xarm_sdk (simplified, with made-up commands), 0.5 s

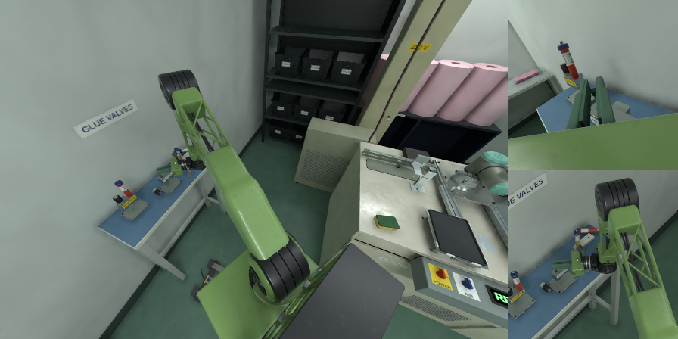R 867 136 166, 33 94 0, 94 -33 0, 11. Base. Camera 1 142 877, 52 -45 -73, -65 -76 0
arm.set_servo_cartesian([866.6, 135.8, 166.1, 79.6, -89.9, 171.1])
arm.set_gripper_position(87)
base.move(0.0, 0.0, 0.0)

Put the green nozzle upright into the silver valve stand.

arm.set_servo_cartesian([866.6, 135.8, 135.5, 92.3, -90.0, 158.4])
arm.set_gripper_position(68)
